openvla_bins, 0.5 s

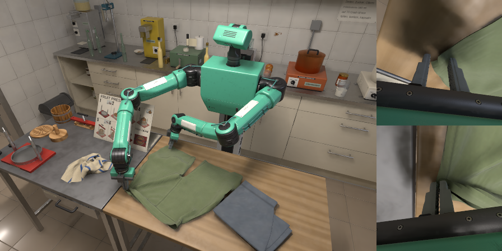R -327 321 1206, -1 84 54, 100 4 -5, 3. L -117 127 1495, -30 79 54, 7 58 -81, 30. Camera 985, 0 -82 -58

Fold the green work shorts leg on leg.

128 128 128 128 128 128 11 128 129 126 127 128 128 13
